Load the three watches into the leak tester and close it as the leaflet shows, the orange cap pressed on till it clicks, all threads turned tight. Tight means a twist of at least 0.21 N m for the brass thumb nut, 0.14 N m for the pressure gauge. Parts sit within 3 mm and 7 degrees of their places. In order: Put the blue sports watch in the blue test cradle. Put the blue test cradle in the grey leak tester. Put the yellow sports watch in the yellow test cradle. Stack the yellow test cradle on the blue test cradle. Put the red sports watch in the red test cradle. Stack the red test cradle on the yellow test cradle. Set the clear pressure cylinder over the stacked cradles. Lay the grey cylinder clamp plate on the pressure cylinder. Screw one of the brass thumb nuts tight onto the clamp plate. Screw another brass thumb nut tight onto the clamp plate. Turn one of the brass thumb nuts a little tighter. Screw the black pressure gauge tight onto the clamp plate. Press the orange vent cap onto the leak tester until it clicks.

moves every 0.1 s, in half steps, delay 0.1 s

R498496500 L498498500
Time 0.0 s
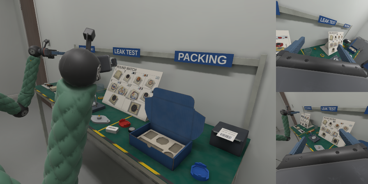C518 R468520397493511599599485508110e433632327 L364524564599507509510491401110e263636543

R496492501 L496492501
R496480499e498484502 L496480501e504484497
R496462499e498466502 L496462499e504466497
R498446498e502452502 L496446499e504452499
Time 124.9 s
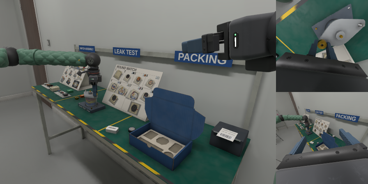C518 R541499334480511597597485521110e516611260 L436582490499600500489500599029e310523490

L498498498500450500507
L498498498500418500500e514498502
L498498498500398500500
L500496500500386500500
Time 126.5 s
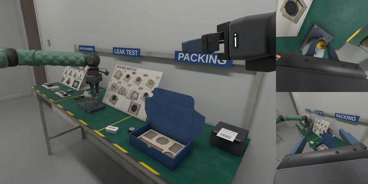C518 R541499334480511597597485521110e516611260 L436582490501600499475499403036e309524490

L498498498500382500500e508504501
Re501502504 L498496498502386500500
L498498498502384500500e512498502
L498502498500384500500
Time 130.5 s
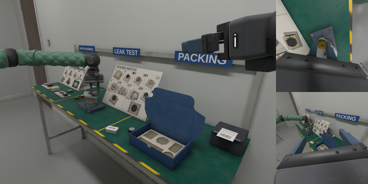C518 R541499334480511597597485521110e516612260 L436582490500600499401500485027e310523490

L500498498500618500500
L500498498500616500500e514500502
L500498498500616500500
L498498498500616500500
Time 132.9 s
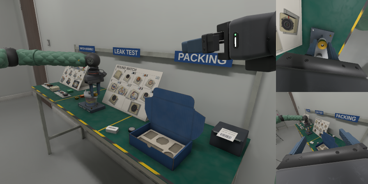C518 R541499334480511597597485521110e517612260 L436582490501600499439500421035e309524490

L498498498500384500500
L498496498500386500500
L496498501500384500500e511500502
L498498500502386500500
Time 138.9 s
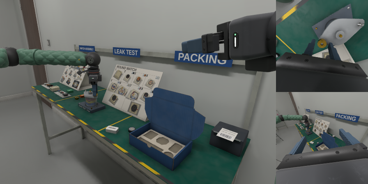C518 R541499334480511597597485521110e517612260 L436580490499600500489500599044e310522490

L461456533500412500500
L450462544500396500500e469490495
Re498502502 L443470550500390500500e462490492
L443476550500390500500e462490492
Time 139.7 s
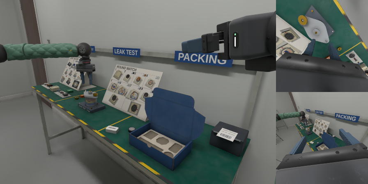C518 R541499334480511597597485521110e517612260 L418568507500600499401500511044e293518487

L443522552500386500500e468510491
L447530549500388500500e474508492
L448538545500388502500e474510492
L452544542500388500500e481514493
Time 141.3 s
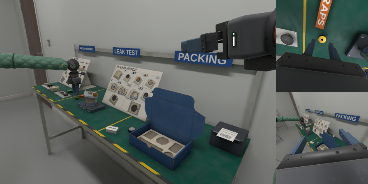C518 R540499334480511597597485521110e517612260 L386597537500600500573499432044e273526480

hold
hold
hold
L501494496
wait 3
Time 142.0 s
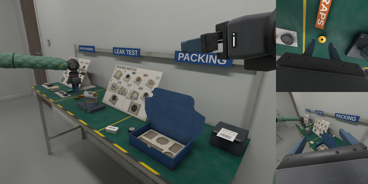C518 R540499334480511597597485521110e517612260 L386597537500600500573500431044e273526480

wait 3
Re488498502 L500510498e515494506
L502524498
L500536498
L499542496
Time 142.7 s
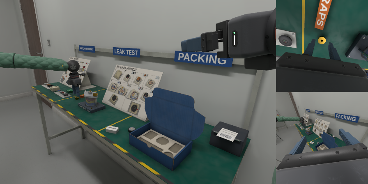C518 R540499334480511597597485521110e516611260 L387600537500600500573500431044e274525481

L500532498
L500520498
L500508498
hold
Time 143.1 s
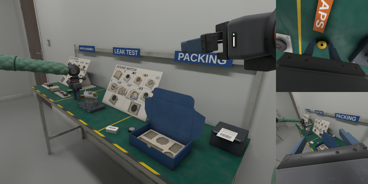C518 R540499334480511597597485521110e516611260 L386607537500600500573500431044e275527481

hold
hold
L500496498500498500474
hold
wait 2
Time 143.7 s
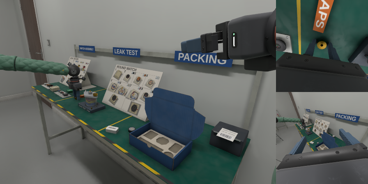C518 R540499334480511597597485521110e516611260 L387607537500600499573499432029e275527481

hold
hold
L499488492502498500500
L499472484502490500500
L511450470500468500500
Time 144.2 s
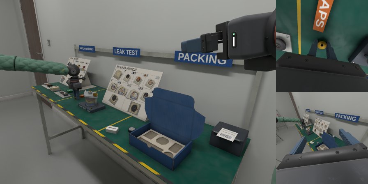C518 R540499334480511597597485521110e516611260 L386606536500600500574500433028e275527481

L533430454500436500500
L552422443500414500500e531484513
L563420439500404500500e541478518
L566422443498402500500
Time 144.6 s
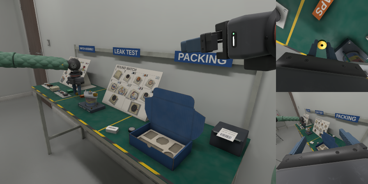C518 R540499334480511597597485521110e515611260 L394593527500600501597500474028e275524481

L568426443498402500500
L570426442500400500500
L570436444500406500500
L570446442500408500500e566482520
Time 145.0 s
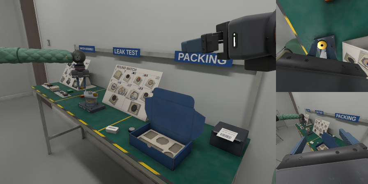C518 R541499334480511597597485521110e516611260 L408578516500600501591500542028e283521484

L552478457500434500500
L528504475500462500500
L509514491500484498500
L499506496500494498500
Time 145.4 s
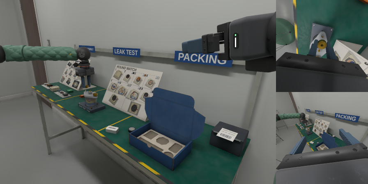C518 R541499334480511597597485521110e516611260 L417575508500600501566500575028e292518487

hold
hold
hold
hold
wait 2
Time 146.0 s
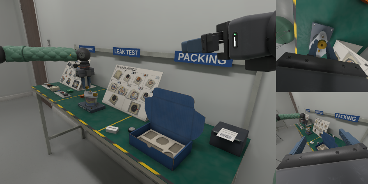C518 R541499334480511597597485521110e516611260 L417576508500600500566499575028e292519487

hold
hold
L498496500
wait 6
L492500503
L485502508
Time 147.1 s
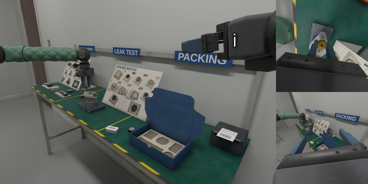C518 R541499334480511597597485521110e516611260 L417576508501600500566499575028e292519487

L481504509
L485502508
L490506504
L496510501
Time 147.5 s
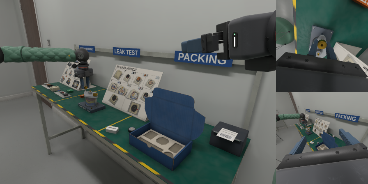C518 R541499334480511597597485521110e516611260 L414577510501600500566499575028e289519486

L500512498
L500512498
L500512498
L498510498
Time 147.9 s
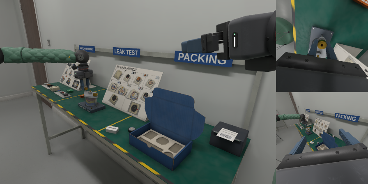C518 R541499334480511597597485521110e516611260 L414580510501600500566499575028e289520486

L498504498
L498500498
hold
hold
L498500498500524500500
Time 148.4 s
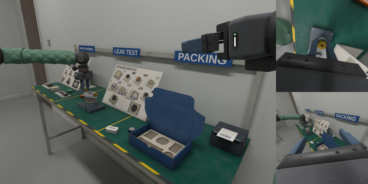C518 R541499334480511597597485521110e516611260 L414581510501600500566499575028e289521486

L498500498502550500500
L500500498500578500500e513500504
L500500498500600500500
L500500498502612500500
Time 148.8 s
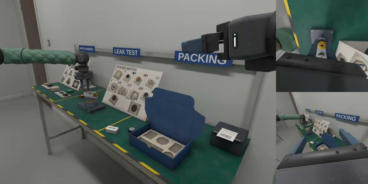C518 R541499334480511597597485521110e516611260 L414581511501600500585499552027e289521486

L500500498500614500500e513502504
L500500498500616500500
L500500498500614500500
L498500498500614500500e513502504
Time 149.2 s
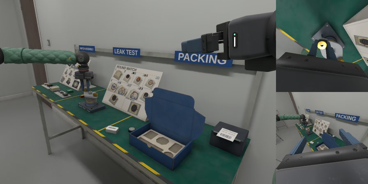C518 R541499334480511597597485521110e515611260 L414581511501600500597499476027e290521486

L498500498500614500500
L498500498500614500500
L500500498500614500500
L500498498500614500500e513500504
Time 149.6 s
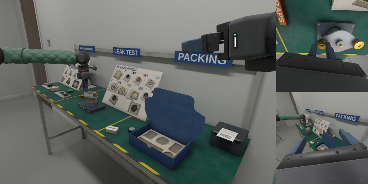C518 R541499334480511597597485521110e515611260 L415581510500600499550499413027e290521486

L498498498500618500500
L498498498500620500500
L498498498500618500500e511500504
L498498498500618500500
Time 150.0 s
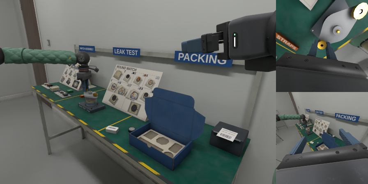C518 R541499334480511597597485521110e515611260 L415581510500600499470499404027e290521486

L498498498500618500500
L498498498500620500500
L498498498500620500500e513500504
L498498498500618500500
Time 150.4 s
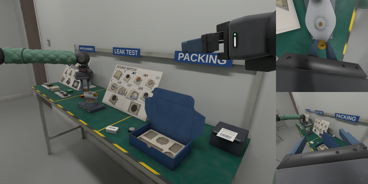C518 R541499334480511597597485521110e516611260 L414581510499600500409499459027e290521486

L498498498500616500500
L498498498500616500500e513500506
L498498498500618500500
L498498498500618500500
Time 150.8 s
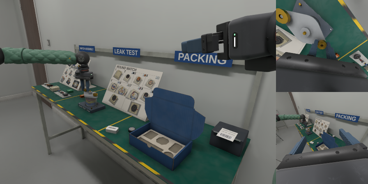C518 R541499334480511597597485521110e515611260 L414582510499600500408499539027e290521486

L498498498500616500500
L498498498500594500500e511500504
L500498498500552500500
L500498498500516500500
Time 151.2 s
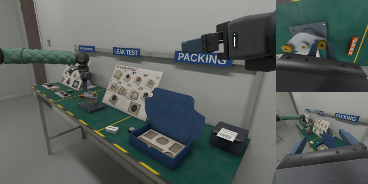C518 R541499334480511597597485521110e516611260 L414582510500600501462499592027e290521486

hold
hold
L500498498500478500510
L500498498500450500508
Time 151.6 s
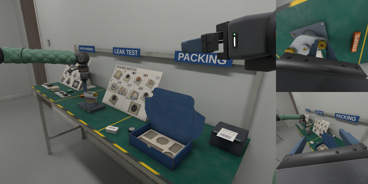C518 R541499334480511597597485521110e516611260 L414582510500600501469499595027e290520486

L500498498500418500500
L500498498500396500500e513500506
L498496498500386500500
L498496498500386500500
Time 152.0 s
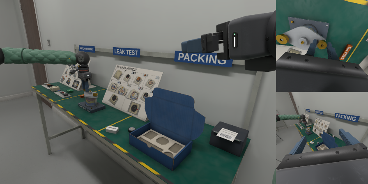C518 R541499334480511597597485521110e516611260 L414582510499600501426499567035e290521486

L500496498500384500500
L500498498500384500500e515500506
L500496500500382500500
L498496500500384500500
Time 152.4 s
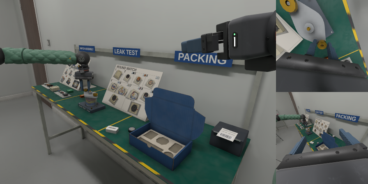C518 R541499334480511597597485521110e516611260 L414582510499600500400499492035e290521486

L500496498500386500500
L498498498500382500500e511500504
L500496498502382500500
L498496498502384500500
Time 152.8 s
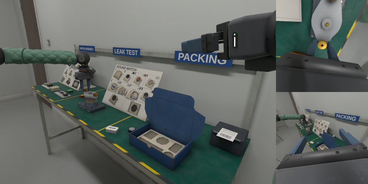C518 R541499334480511597597485521110e516611260 L414582510499600499438499421035e290521486

L500498498500384500500
L498498500500382500500e513502504
L500496500500384500500
L498496498502386500500
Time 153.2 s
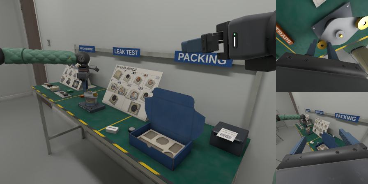C518 R541499334480511597597485521110e516611260 L414582511500600499516499401035e290521486

L497498496502382500500e509504503
L498496498500384500500
L500494500500384498500e511496504
L498498498500384500500
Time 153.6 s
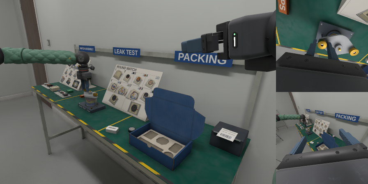C518 R541499334480511597597485521110e515611260 L414581510500600500583500444035e290521486

L500496498500386500500
L500498498500384500500
L498498498500382500500e513502504
L498496498500382500500
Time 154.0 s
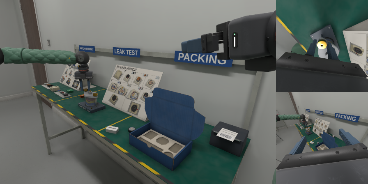C518 R541499334480511597597485521110e515611260 L414581511501600500598499522035e289521486

L498494498500384500500
L499498496500384500500
L500498498500388500500e515498506
L500496498500418500500
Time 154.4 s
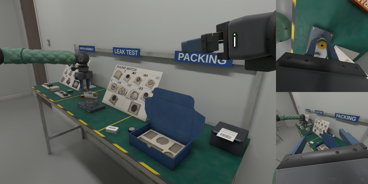C518 R541499334480511597597485521110e515611260 L414581510500600501549499587035e289521486

L498494498500462500500
hold
L498498498
hold
